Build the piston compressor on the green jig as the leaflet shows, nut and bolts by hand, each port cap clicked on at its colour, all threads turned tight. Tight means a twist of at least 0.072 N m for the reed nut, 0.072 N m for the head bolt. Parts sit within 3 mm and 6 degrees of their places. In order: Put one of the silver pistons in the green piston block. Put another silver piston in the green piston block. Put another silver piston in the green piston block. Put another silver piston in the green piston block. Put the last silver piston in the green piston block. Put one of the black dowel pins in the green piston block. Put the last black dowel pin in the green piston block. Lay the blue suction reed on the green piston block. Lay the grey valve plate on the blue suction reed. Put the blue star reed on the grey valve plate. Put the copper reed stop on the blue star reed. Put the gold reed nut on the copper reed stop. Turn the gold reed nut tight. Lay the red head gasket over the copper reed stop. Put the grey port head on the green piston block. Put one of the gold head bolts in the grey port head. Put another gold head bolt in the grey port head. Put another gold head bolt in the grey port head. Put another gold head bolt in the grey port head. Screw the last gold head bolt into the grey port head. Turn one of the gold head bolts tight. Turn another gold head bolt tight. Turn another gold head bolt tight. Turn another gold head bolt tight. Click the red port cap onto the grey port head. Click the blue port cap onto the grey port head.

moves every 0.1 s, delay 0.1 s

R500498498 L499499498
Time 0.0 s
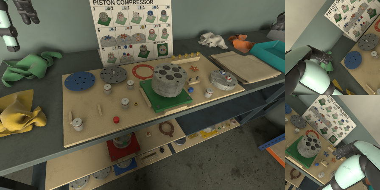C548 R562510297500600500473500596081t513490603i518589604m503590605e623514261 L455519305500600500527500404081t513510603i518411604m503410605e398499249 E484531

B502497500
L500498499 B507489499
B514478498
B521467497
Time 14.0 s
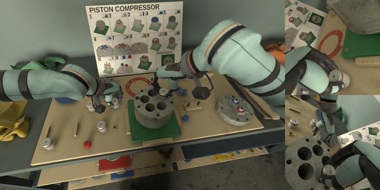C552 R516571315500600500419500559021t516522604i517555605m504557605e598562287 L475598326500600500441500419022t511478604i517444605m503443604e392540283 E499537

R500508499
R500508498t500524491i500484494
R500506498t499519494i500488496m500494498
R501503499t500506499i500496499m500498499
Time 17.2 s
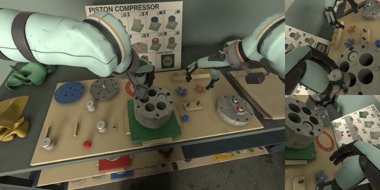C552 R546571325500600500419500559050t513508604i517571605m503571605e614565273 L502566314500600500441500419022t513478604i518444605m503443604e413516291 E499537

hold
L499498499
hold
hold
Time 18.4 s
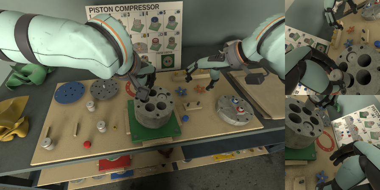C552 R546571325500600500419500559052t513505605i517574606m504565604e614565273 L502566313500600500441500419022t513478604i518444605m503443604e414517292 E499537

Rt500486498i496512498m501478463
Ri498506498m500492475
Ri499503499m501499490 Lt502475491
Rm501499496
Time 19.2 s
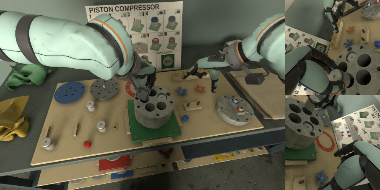C552 R546571325500600500419500559061t513490603i513589604m506536563e614565273 L503567313500600500441500419022t512478604i518444605m503443604e414517292 E499537

L501502498
L500503499
R499498499 L499506499
L499505499
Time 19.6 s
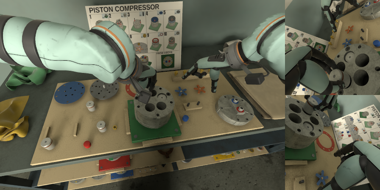C552 R546571325500600500419500559061t513490603i513589604m506536562e614565273 L503569313500600500441500419022t512478604i518444605m503443604e414518292 E499537

L499501499
hold
hold
L499505498
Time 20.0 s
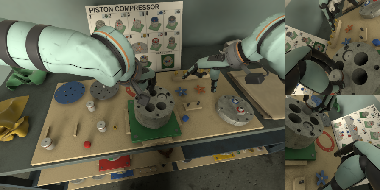C552 R546571325500600500419500559061t513490603i513589604m506536562e614565273 L503570313500600500441500419022t512478604i518444605m503443604e414519293 E499537

L499511498
L499511499
L499508499t502481494i499513496m501506498
L499504498t501493499i499505499m500502500
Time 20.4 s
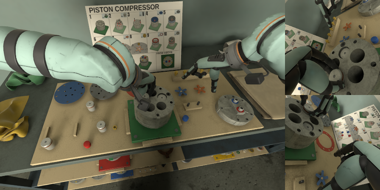C552 R546571325500600500419500559061t513490603i513589604m506536562e614565273 L503575313501600500441500419022t512478604i518444605m503443604e414522293 E499537

Lt500501500i500499500m500499500
Li500499500m500499500
Lt500502500i500498500m500499500
Lt500503500i500497500m500498500
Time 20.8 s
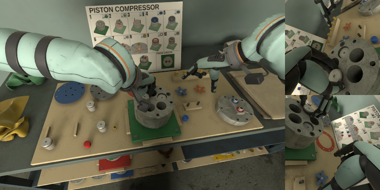C551 R546572325500600500419500559061t513490603i513589604m506536562e614565273 L503575313501600500441500419025t512479604i518443605m503441605e414522294 E499537

Lt501508500i500493500m500494500
Lt501509500i500491500m500492500
Lt501510501i500491501m500491501
Lt501509501i500495501m500492501
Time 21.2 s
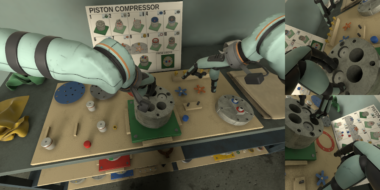C552 R546571325500600500419500559061t513490603i513589604m506536562e614565273 L503575313501600500441500419033t512482603i518436605m503437604e414522294 E499537

Lt501509501i499500500m501493501
Lt501509501i500502500
Li500502500
Lt501509501
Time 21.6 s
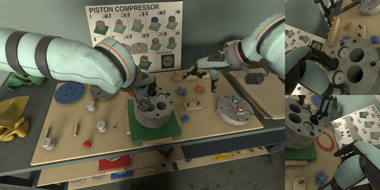C552 R546571325500600500419500559061t513490603i513589604m506536562e614565273 L503575314500600500441500419039t513485604i518435605m504432605e414522294 E499537

Lt500503501m500499501
L498500498t500500501i500501500
L492493496500501500500m500502500
L484486494501502500500t500503500i500498500
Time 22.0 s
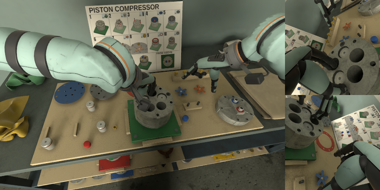C552 R546571325500600500419500559061t513490603i513589604m506536562e614565273 L502575313500600499441500419040t513485605i518436605m504429606e414522294 E499537

L471483490501504500500t500504500i500497500m499502500
L459486486500506500500i500497500
L453493485499507500500
L453502485499508500500
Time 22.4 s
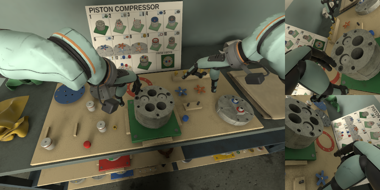C552 R546571325500600500419500559061t513490603i513589604m506536562e614565273 L486569308501600500434501425044t513489605i518433605m503432606e396520282 E499537

L459517487500508500500
L467530489500507501500
L474537491499507501500
L479538492499507501500
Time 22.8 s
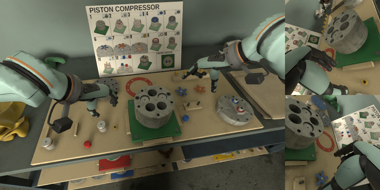C552 R546571325500600500419500559061t513490603i513589604m506536562e614565273 L471581304500600500426501433044t513489605i518433605m503432606e382528270 E499537

L484532494500505500500
L488523495500504500500
L494511496
R500499499
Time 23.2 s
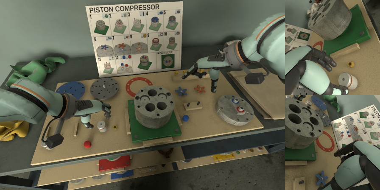C552 R546571325500600500419500559061t513490603i513589604m506536562e614565273 L465592302500600500422500438044t513489605i518433605m503432606e378533265 E499537

L500499499
hold
L500500500
L502506501e502502505
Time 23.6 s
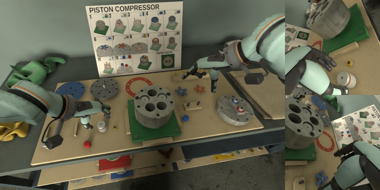C552 R546571325500600500419500559061t513490603i513589604m506536562e614565273 L465592302500600500422500437044t513489605i518433605m503432606e378533265 E499537

L502513501
L501514501
L501511500
L501506499
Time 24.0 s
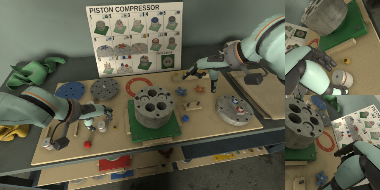C551 R546572325500600500419500559061t513490603i513589604m506536562e614565273 L466599303500600500422500438044t513489605i518433605m503432606e379536268 E499537

hold
hold
Lt500497500i500503500m500503500
Lt500494500i500505500m500506500
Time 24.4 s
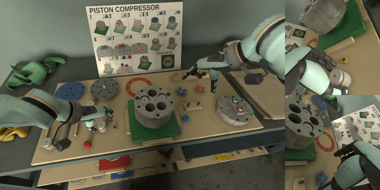C551 R546572325500600500419500559061t513490603i513589604m506536562e614565273 L466599303500600500422500437043t513489605i518433605m503433606e379537268 E499537

Li500505500
Lt500495500i500505500m500506500
Lt500495500i500505500m500506500
Lt500495500i500505500m500506500
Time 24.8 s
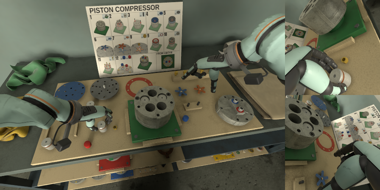C551 R546572325500600500419500559061t513490603i513589604m506536562e614565273 L466599303500600500422500437032t513483605i518439605m503439606e379537268 E499537

Lt500495500i500506500m500506500
Lt500499500i500501500m500506500
Lt500493498i500504499m500502499
Lt501482495i499510497m501504498
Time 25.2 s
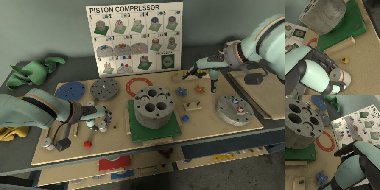C551 R546572325500600500419500559061t513490603i513589604m506536562e614565273 L466599303500600500422500437025t513481605i518443606m503445606e379537268 E499537

Lt502474491i499515495m501506496
Lm501507497
Lt503476492i499516495m500509497
Lt503476492i499517495m500509497
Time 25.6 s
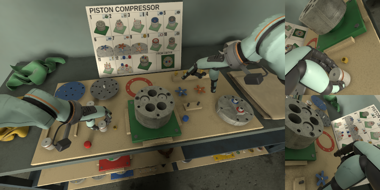C551 R546572325500600500419500559061t513490603i513589604m506536562e614565273 L466599303500600500422500437023t513478604i518443605m504444605e379537268 E499537

Lt503475491i499517494
Li500518494
Lt503474491
L500496499t503473490m501509496
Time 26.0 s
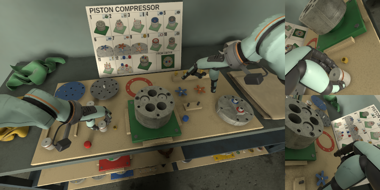C551 R546572325500600500419500559061t513490603i513589604m506536562e614565273 L466599303500600500422500437022t513479604i518443605m503445605e379537268 E499537

L501486499
L503474499
L509463500
L514456501
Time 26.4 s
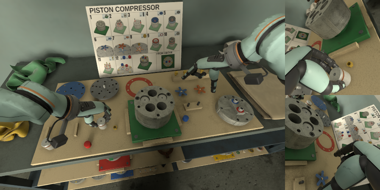C551 R546572325500600500419500559061t513490603i513589604m506536562e614565273 L467591303500600500422500437022t513479604i519443605m503445605e379533267 E499537

L517452501
L519452501
L523454501
L528459501
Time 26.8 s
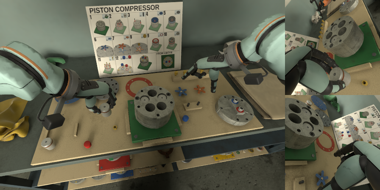C551 R546572325500600500419500559061t513490603i513589604m506536562e614565273 L475571304500600500422500437022t513478604i519443605m503445605e384523271 E499537

L537474502
L546490504
L548503504e544495532
L545511503e544501528
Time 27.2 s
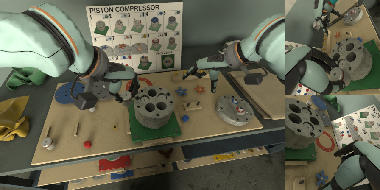C551 R546572325500600500419500559061t513490603i513589604m506536562e614565273 L493562305500600499422499438022t513478604i519443605m503445605e398517283 E499537

L535513502
L523511501t504473490i498519493
L511506500
hold
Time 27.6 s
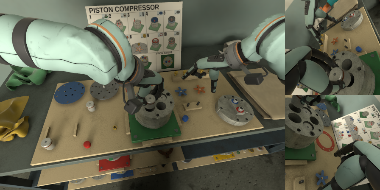C552 R546572325500600500419500559061t513490603i513589604m506536562e613565273 L506568306499600499422499437022t513479604i519443605m504445605e413517292 E499537

hold
L499499499
hold
L498501499
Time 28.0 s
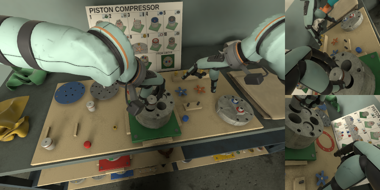C551 R546572325500600500419500559061t513490603i513589604m506536562e614565273 L507568306500600500422500438022t513479604i519443605m504445605e414518292 E499537

L497503499
L498502499
L499501499
L499504499
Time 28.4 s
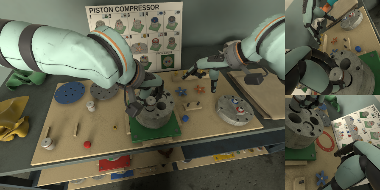C551 R546572325500600500419500559061t513490603i513589604m506536562e614565273 L506569306500600500422500437022t513479604i519443605m504445605e414519292 E499537

L500506499
L500504498
hold
hold
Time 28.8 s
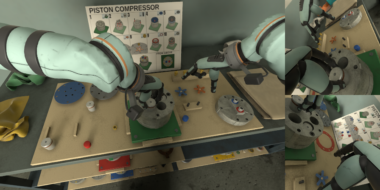C552 R546572325500600500419500559061t513490603i513589604m506536562e614565273 L506572306500600500422500437022t513479604i519443605m504445605e414520293 E499537

L499498499
L499499499
L499505499
L499510499t503479493i498515495m500506498
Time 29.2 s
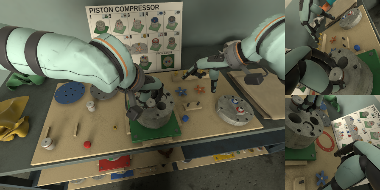C551 R546572325500600500419500559061t513490603i513589604m506536562e614565273 L506573306500600500422500437022t513479604i519443605m504445605e414521293 E499537

L499506499t501493499i499505499m500502500
Lt500501500i500499500m500499500
Lt500501500m500499500
Lt500501500i500498500m500498500
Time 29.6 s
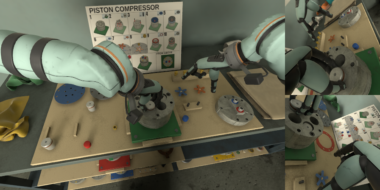C551 R546572325500600500419500559061t513490603i513589604m506536562e614565273 L506575306500600500422500437026t513481605i519442606m503444605e414522293 E499537

L500499499t500502500i500498500m500498500
Lt500505500i500494500m500494500
Lt500507500i499492500m500493500
Lt500507500i499492500
